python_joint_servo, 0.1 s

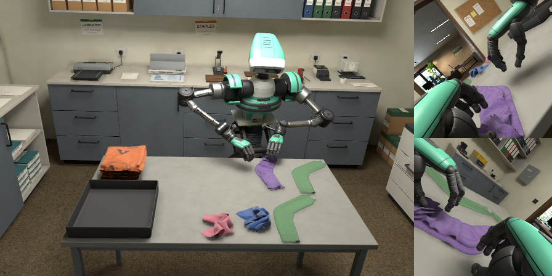R joints 92 86 -103 120 104 -15 -28, 490 -228 55, 28 25 -93, 68 63 38, 20, tips 15 29 124, 21 65 125, 4 65 125, -13 65 122, -28 68 110. L joints 63 35 -84 122 0 -53 67, 460 -84 41, 38 -30 -88, -70 53 -48, 38, tips 15 -21 124, 21 -74 125, 4 -75 125, -13 -72 122, -28 -75 110. Torso joints 216. Base. Camera 2092 -903 1012, -87 23 -44, 25 97 3
right.servo_j([1.608, 1.501, -1.802, 2.086, 1.820, -0.264, -0.494])
right.gripper.move(0.020)
right.move_thumb(0.015, 0.029, 0.124)
right.move_index(0.021, 0.065, 0.125)
right.move_middle(0.004, 0.065, 0.125)
right.move_ring(-0.013, 0.065, 0.122)
right.move_little(-0.028, 0.068, 0.110)
left.servo_j([1.097, 0.613, -1.458, 2.125, 0.008, -0.918, 1.162])
left.gripper.move(0.038)
left.move_thumb(0.015, -0.021, 0.124)
left.move_index(0.021, -0.074, 0.125)
left.move_middle(0.004, -0.075, 0.125)
left.move_ring(-0.013, -0.072, 0.122)
left.move_little(-0.028, -0.075, 0.110)
torso.move(0.216)
base.move(0.000, 0.000, 0.000)

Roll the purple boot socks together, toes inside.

right.servo_j([1.608, 1.501, -1.802, 2.086, 1.819, -0.264, -0.492])
right.gripper.move(0.021)
right.move_thumb(0.015, 0.030, 0.124)
right.move_index(0.021, 0.065, 0.126)
right.move_ring(-0.012, 0.066, 0.122)
right.move_little(-0.028, 0.067, 0.109)
left.servo_j([1.056, 0.633, -1.453, 2.138, -0.081, -0.892, 1.193])
left.gripper.move(0.032)
left.move_thumb(0.015, -0.022, 0.124)
left.move_index(0.021, -0.072, 0.125)
left.move_middle(0.004, -0.073, 0.125)
left.move_ring(-0.013, -0.070, 0.122)
left.move_little(-0.028, -0.074, 0.110)
